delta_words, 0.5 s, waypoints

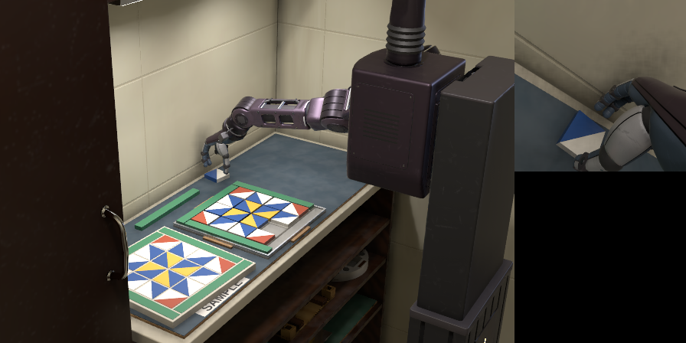R -101 889 1902, -1 100 0, -74 -1 68, 55, tips 13 5 105, 20 73 106, 5 73 105, -8 33 56, -18 33 50. Base. Camera 933, 0 43 90, 100 -1 0

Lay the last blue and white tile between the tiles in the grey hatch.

R down 20 away 2 tipaway 0t500500500i500500500m500500500r500500500l500501499 B500500500
